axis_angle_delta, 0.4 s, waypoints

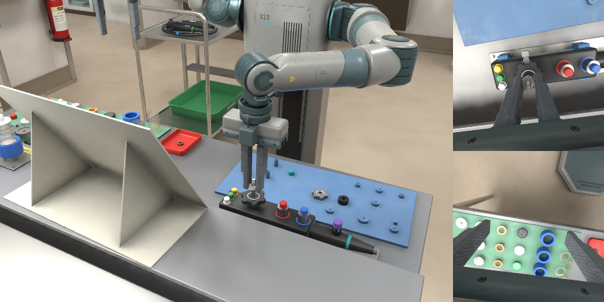R 344 -496 1131, 0 0 -100, 0 100 0, 128. L 739 169 970, 0 0 -100, 2 100 0, 19. Base. Camera 1447 462 1520, -76 -39 -52, -45 89 -1

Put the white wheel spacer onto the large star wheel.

right position: 0.0 0.0 0.0; rotation: -0.70 -0.71 -0.03 0.1
left position: 0.0 0.0 -2.0; rotation: 0.70 0.71 0.05 0.1; gripper: 3.0
base: 0.0 0.0 0.0
